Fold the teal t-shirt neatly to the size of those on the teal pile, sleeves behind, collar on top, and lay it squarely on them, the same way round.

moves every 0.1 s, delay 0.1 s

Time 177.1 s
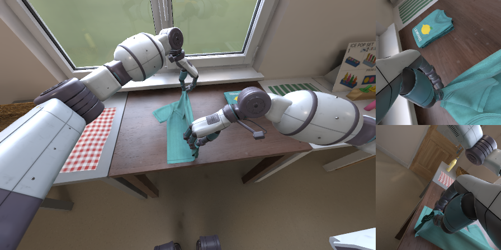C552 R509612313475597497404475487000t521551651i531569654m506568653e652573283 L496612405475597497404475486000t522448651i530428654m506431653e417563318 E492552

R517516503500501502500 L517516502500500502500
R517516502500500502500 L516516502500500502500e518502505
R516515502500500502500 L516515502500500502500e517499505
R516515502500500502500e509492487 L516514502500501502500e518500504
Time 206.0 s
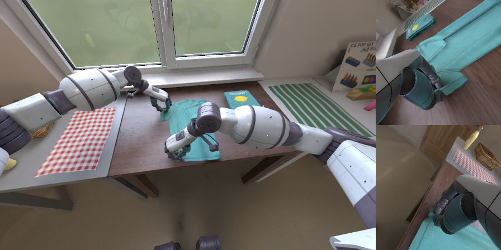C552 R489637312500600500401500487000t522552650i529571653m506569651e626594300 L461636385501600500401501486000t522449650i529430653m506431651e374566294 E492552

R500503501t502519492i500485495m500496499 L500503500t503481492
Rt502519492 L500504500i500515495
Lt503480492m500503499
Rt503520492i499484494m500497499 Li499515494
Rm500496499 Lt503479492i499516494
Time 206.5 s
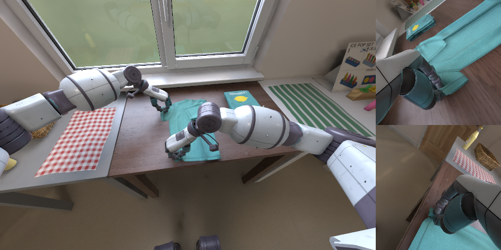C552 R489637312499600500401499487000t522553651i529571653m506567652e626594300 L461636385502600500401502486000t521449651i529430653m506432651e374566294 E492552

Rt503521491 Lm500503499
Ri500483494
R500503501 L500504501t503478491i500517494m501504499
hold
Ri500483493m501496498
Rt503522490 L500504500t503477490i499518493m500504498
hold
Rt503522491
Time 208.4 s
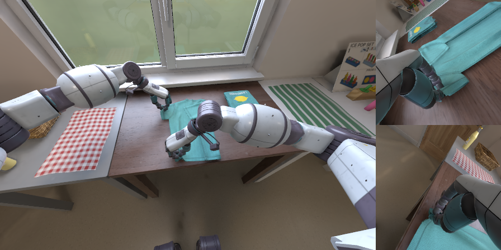C552 R490634312500600501401500487000t522553651i530570654m506566652e626593300 L462631385501600500401501486000t521449651i529431654m506433652e373564294 E492552

R501495500 L504489501
R501495500 L505488501499500501500
R502494500 L506488501499500501500e503490505
R502494500 L508487501500500502500
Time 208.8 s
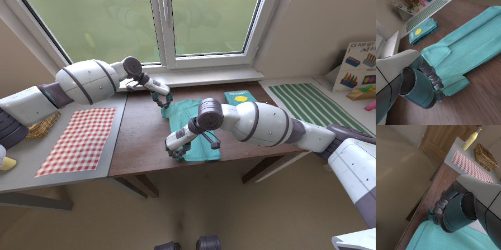C552 R490632313500600501401500487000t522553651i530570654m506566652e626592301 L464627385500600500401500487000t521449651i529431654m506433652e374562295 E492552

R503494500500500502500 L509487501500500502500
R504494500499500503500 L511487501499500503500
R505494501499500504500 L512486502499500504500
R506495501499500505500 L514486502499500505500
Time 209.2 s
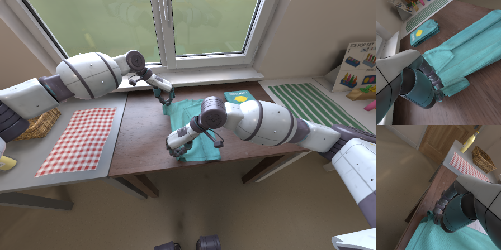C552 R491630313498600500401498487000t522553651i530570654m506566652e628591300 L468621386497600499401496486000t521449651i529431654m506433652e376558298 E492552

R506496501499500505500 L515487502500500505500
R506496500499500505500 L516489502500500505500
R506497501500500505500 L517492502499500505500e514487512
R506497501500500505500 L517493502499500505500m500504498e516487513
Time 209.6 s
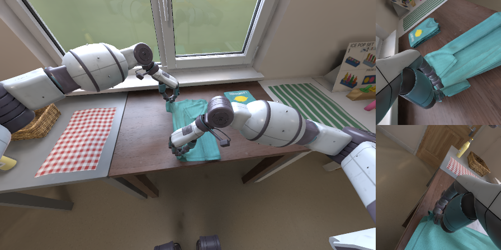C552 R493628313491600499401491487000t522553651i530570654m506566652e633589296 L474616387489599498401489486000t521449651i529431654m506433652e381553302 E492552

R507498501499500505500 L519494502499500505500e517489513
R506498501499500506500 L520494503500500505500e518490513
R506500501499500506500 L520496503500500505500
R506499501499500506500 L520496503500500506500
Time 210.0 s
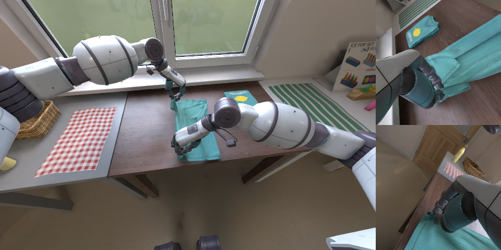C552 R496627313483599498402483487000t522553651i530570654m506566652e638588292 L481614388482598497403482487000t521449651i529431654m506433652e388548308 E492552

R506500500499500506500 L520498502499500506500
R506501501499500506500 L520500502499500506500
R506502501499500506500t503522490 L520503503499500506500
R505503501499500506500 L521505503499501506500e526494512
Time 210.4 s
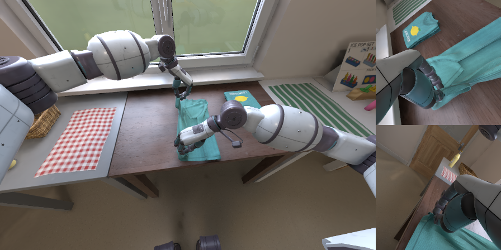C552 R498627313475597496404474487000t522553651i530570654m506566652e642587286 L489613389474597496404474487000t521449651i529431654m506433652e397545313 E492552

R505504500499500506500 L520508502500501506500e525494511
R505505500499500506500 L519510502500500506500e524496510
R504505500500500506500 L518513502500500506500
R504505501500500505500 L517512502499500505500
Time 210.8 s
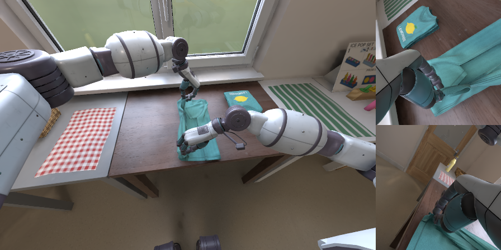C552 R499628313467594495407466487000t522553651i530570654m506566652e646587282 L497617390466594495407466487000t521449651i529431654m506433652e407544318 E492552

R504505501499500505500 L516511502500500505500
R503505501499500505500 L513511502500500505500
R502505500499500505500 L512511501500500504500
R502504500500500504500 L512512501500500504500
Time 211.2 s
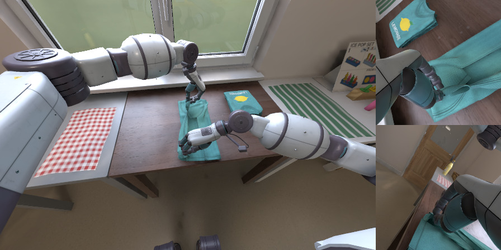C552 R500630314460591495409460488000t522553651i530570654m506566652e648588277 L502621391459591494410459488000t521449651i529431654m506433652e417544321 E492552

R502504500500500503500 L511513501500500504500
R502504501500500503500 L510512501500500504500
R501505501499500503500 L509511501500500503500e517501504
R501505500499500503500 L508511501500500503500e515501503
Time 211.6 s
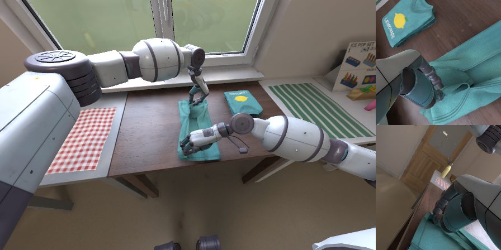C552 R501632314456589494411455488000t522553651i530570654m506566652e649589275 L506626391454589494412454488000t521449651i529431654m506433652e424546323 E492552

R501504500500500503500 L507511501500500502500e514503503
R501503500500500503500 L506512501499500502500
R501503500 L506509501500500502500
R500503500499500502500 L504508500500500502500
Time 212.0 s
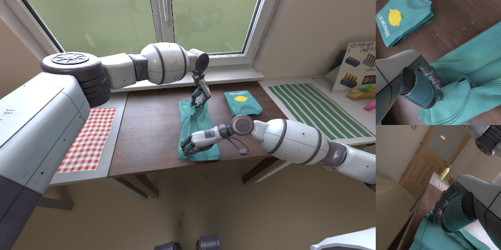C552 R501633314452587494413451488000t522553651i530570654m506566652e649591273 L509631392451587493414451488000t521449651i529431654m506433652e430548324 E492552

R500502500500500501500 L502504500
L500502500
hold
L500500500
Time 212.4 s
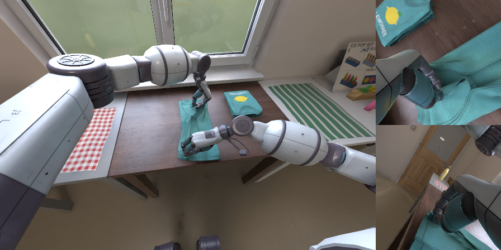C552 R501634314451587494414451488000t522553651i530570654m506566652e649592272 L510633392450586493414450488000t521449651i529431654m506433652e432549324 E492552

hold
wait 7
R501496500
R502493499
R503491499e504492502
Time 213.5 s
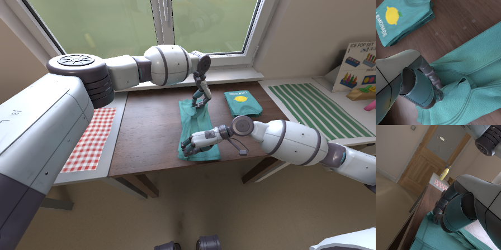C552 R501634314451587494414451488000t522553651i530570654m506566652e649592272 L510633392450586493414450488000t521449651i529431654m506433652e432549324 E492552

R504491499
R505491499
R505491499
R506493499499500500500
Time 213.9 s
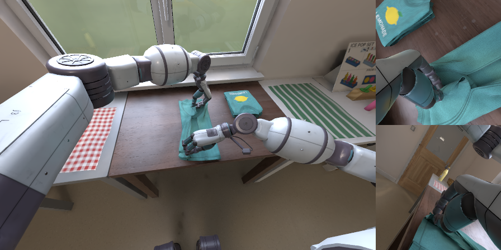C552 R503630313451587494414451488000t522553651i530570654m506566652e651588272 L510632392450586493414450488000t521449651i529431654m506433652e432548324 E492552

R507495499499500501500
R509498499
R510500500500500502500
R511502500
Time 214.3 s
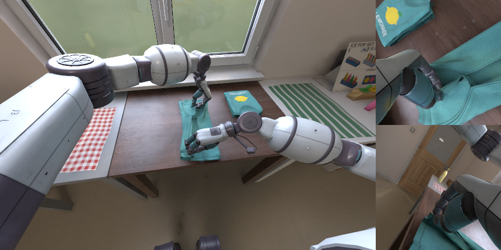C552 R506627313450587493414450488000t522553651i530570654m506566652e653586270 L510632392450587493414450488000t521449651i529431654m506433652e432548324 E492552

R512503500499500502500
R510504500499500502500
R508505500500500502500
R506506501500500502500
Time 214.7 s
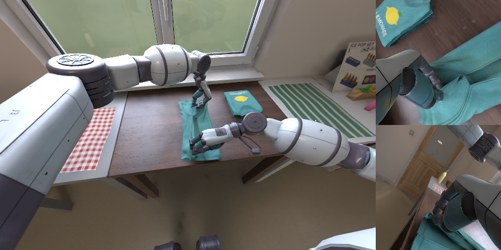C552 R510628313448585492416447489000t522553651i530570654m506566652e656585266 L510632392450587493414450488000t521449651i529431654m506433652e432548324 E492552

R505507501
R504507500
R503506500
R502504500
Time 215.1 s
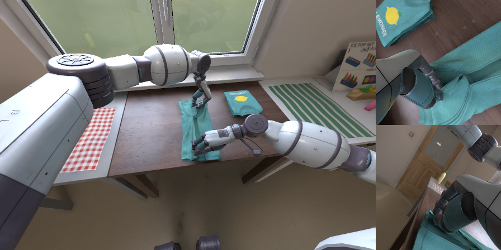C552 R512631313446584492417446489000t522553651i530570654m506566652e656585264 L510632392450587493414450488000t521449651i529431654m506433652e432548324 E492552

hold
hold
hold
R499501502 L497500498
R499503504501500499500 L494501497
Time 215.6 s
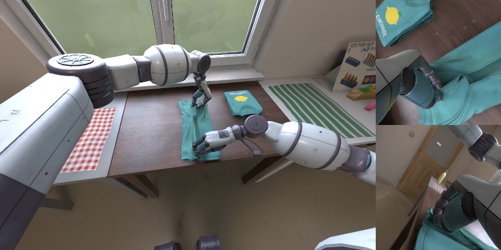C552 R513632313446584492417446489000t522553651i530570654m506566652e656586263 L510632392450586493414450488000t521449651i529431654m506433652e432548324 E492552

R498504504501500497500 L492501497
R498503503501500496500e498496508 L493501497
R499501502500500497500t502514494i499488495m500499499 L496500498t503484494i500512495m501501500
Rt500501499i499495498m500503501 Lt501497499i500504498m500498501
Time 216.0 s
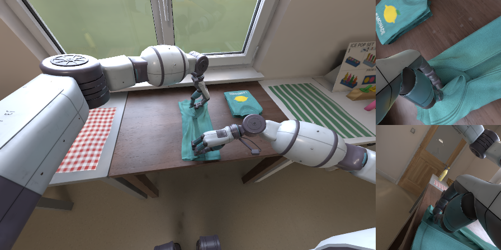C552 R512634315450586493415449488000t522553651i530570654m506566652e655586265 L507633390450587493414450488000t521449651i529431654m506433652e429549324 E492552

R501499499500500499500t499488502i499504501m500509503 L501499500500500499500t500510502i500495501m500491503
R503498500500500498500t499490503i500502501m500506503 L503498500500500498500t500508502i500497500m500495502
R505497500501500497500t500487502i500506501m499507502 L505497501500500496500t500512502i500493501m500493502
R507498501501500495500t500491501i500507500m500507500 L507498501500500495500t500509500i500493500m500493500
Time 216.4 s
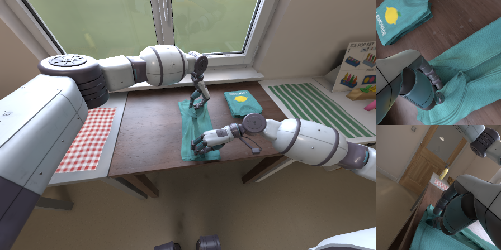C552 R513633315452587493413451488009t521544653i530573655m506573655e656584266 L508632390452587493413451488009t521456653i530427654m506427654e428549323 E492552

R510499501501500494500t500493500i500507500m500507500 L510499502501500494500t500508500i500493500m500493500
R512499502501500493500t500496500 L513499501501500493500
R514499502501500493500 L515499502501500493500t500502500e499503499
R515498502501500493500 L517498502501500493500
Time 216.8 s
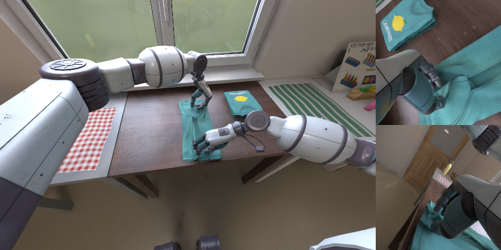C552 R518633316459591495410459487024t521536653i530580655m506581655e657580267 L513632391460591494409459488025t521465653i530420654m506420654e427551323 E492552

R516497502500500493500 L518497502501500493500
R516493502500500493500 L518495502501500493500
R517488504501500492500 L516490503501500493500
R517482506501500492500 L514485503501500494500
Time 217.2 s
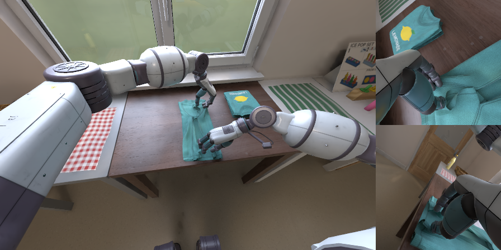C552 R525631317469595496406468487025t521536653i530580655m506581655e660575266 L520630392469595495406468487025t521465653i530420654m506420654e428552323 E492552

R518475509501500492500 L509477503501500494500
R520471512501500491500e504480506 L503472502501500493500e490491499
R522468517501500489500e502481508 L496468503501500493500e482489497
R523468521501500488500e500484510 L490469503501500493500e479491496
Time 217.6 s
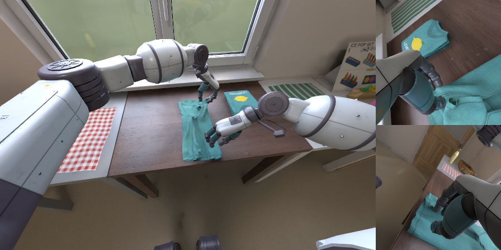C552 R533620321480598498403480487025t521536653i530580655m506581655e662567267 L524620393477597497403477487025t521465653i530420654m506420654e426551323 E492552

R524471525501500489500 L487471504501500493500e479493496
R523476525501500490500 L487476504500500495500
R516486517501500493500 L492485502500500497500
hold
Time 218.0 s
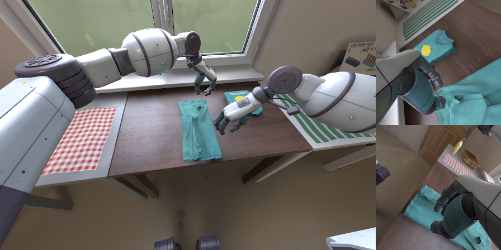C552 R544609331495600500401495487025t521535653i530580655m506581655e662562271 L519609395486599498402486487025t521465653i530420654m506420654e419548321 E492552

hold
R500500500
hold
B498497500
B494493500
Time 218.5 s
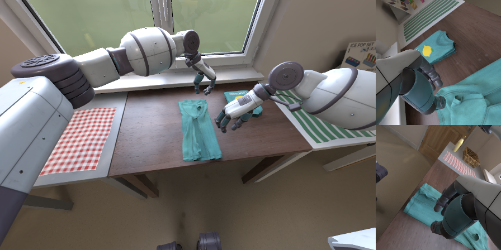C552 R544609331496600500401496487025t521535653i530580655m506581655e661561272 L519609395486599498402486487025t521465653i530420654m506420654e418547321 E492552

B489487500
B484481500
B479476500
B476472500
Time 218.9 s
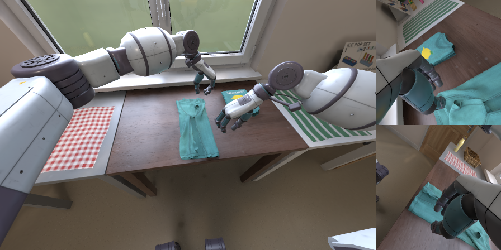C552 R544609331497600500401497487025t521535653i530580655m506581655e662561272 L519609395486599498402486487025t521465653i530420654m506420654e418547321 E492552

B473469500
B471466500
B469463500
B467462500
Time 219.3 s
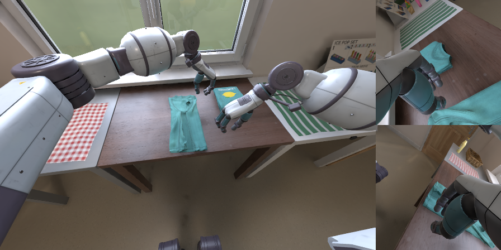C552 R544609331497600500401497487025t521535653i530580655m506581655e661561272 L519609395486599498402486487025t521465653i530420654m506420654e418547321 E492552

B467461500
B467462499
B468463499
B470465500
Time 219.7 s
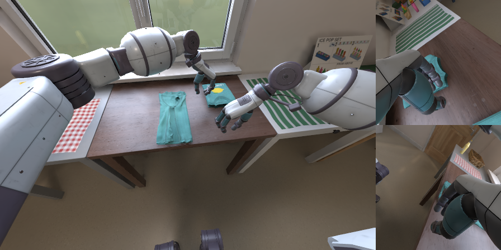C552 R544609332496600500401496487025t521535653i530580655m506581655e661561272 L519609395486599498402486487025t521465653i530420654m506420654e418548321 E492552

B472467500
B475471500
B478475500
B483480500
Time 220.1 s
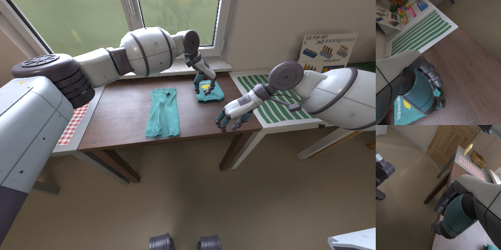C552 R544609331496600500401496487025t521535653i530580655m506581655e661561272 L519609395486599498402486487025t521465653i530420654m506420654e417548321 E492552

B487485500
B492490500
hold
hold
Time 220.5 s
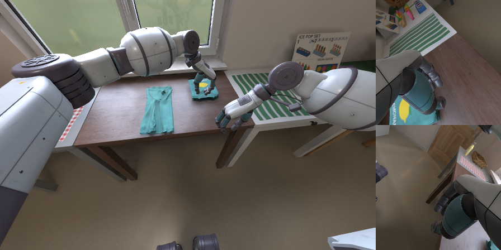C552 R544609332496600500401496487025t521535653i530580655m506581655e661561272 L519609395486599498402486487025t521465653i530420654m506420654e417548321 E492552

hold
hold
hold
hold
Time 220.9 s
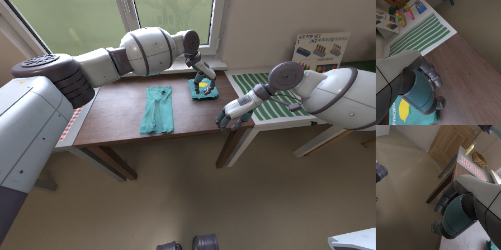C552 R544609331496600500401496487025t521535653i530580655m506581655e662561272 L519609395486599498402486487025t521465653i530420654m506420654e418547321 E492552

R497499506499503500500i500501500 L492499502500496499500i500499500m500499500
R494498512499507501500 L483499505500493498500t500501500
R491497516498510501500t500499500m500501500 L476498507499490498500m500499500
R490497516498511501500 L476498506499490498500t500502500i500499500m500499500
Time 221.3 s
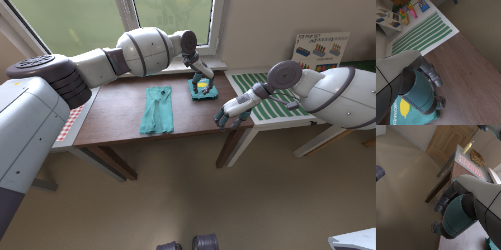C552 R543609334496600499400496491025t521535653i530581655m506581655e660562273 L516609396487599498403487482026t521465653i530419654m506419655e414548320 E492552

R489497518498511501500t500498500i500501500m500502500 L476497507500489497500m500499500
R490497520499511502500t500499500m500501500 L474498508500488497500i500498500m500498500e476498491
R488497522498512502500t500498500i500502500m500501500 L472498508499487497500e476495491
R488497522498513502500i500501500 L470498509499487497500t501501500
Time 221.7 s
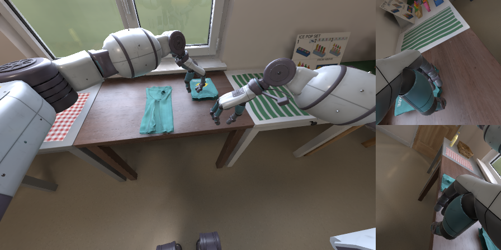C552 R539607341494600497400494507028t521534653i530582655m506582655e657565277 L506608398491600495406490467029t521467653i530418654m506418655e405548317 E492552

R486497523498514501500i500502500m500501500 L469499509499486497500i500499500m500499500
R486497524498514501500i500501500 L468499509499486497500t500502500i500499500m500499500
R485498526498514502500t501499500i500501500m500502500 L468498510500486497500i500499500m500499500
R485499527498514502500m500501500e489505514 L468499510500486497500t500502500i500499500m500499500e477498488
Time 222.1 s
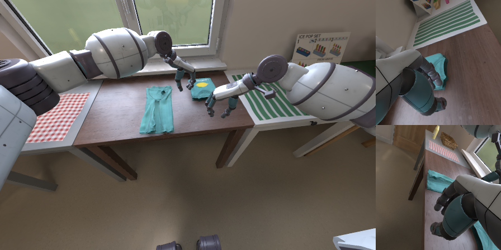C552 R533606350491599494404493526031t521533653i530584655m506583655e653568283 L494607402497600493414494449031t521468653i530416654m506416655e396547312 E492552

R484499527498515502500t500498500i500501500m500502500 L468499510499485496500i500499500m500499500e478498487
R484498527498515501500t500499500m500501500 L468499511499485496500i500498500m500498500e480497488
R483498528498514502500t500498500i500502500m500502500 L468500511499485497500i500499500m500499500
R482499530498514502500t500499500i500501500m500501500 L469499511500486497500t500501500i500499500m500499500
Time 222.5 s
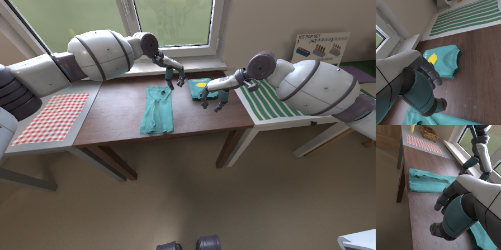C552 R527606362488599492412492546033t521531653i530585655m506585655e648571290 L481607406504600492426497432034t521469653i530415654m506415655e387547307 E492552

R482500531499514501500t500499500i500501500 L470500512500486497500
R482500531499514501500t500499500 L471500512500486497500i500499500m500499500
R481500530498514501500i500501500m500501500 L473500512499486497500t500501500
R481499531498513502500 L474500513499487497500e491496494
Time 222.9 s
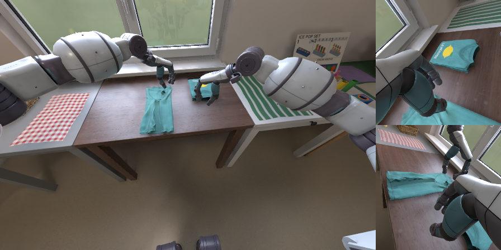C552 R519605374484598492422493563036t521530653i530586655m506586655e640575298 L469606411510599492442500419036t521470653i530414654m506414655e380547303 E492552

R481499532499513501500 L476500514500487497500
R481500532499512501500 L478500514500488498500
R480501532499512501500e475504520 L479501514500488498500
R479502532499511501500e474503520 L480501514500489498500
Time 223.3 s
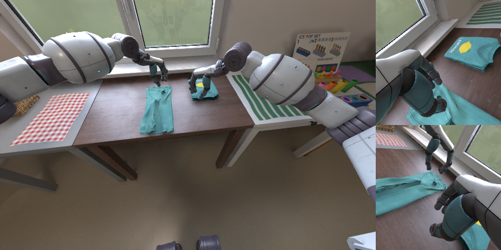C552 R511605387480598492435494576037t521530653i530587655m506587655e629578306 L459606416515599494458501409037t521470653i530413654m506413655e377546301 E492552

R479503532499511501500e473504519 L481502514500489498500
R478503531499510501500e471505519 L483504514500489498500
R478505531499510501500e470504518 L483505514500490498500
R478507530499510501500 L483506513500490498500
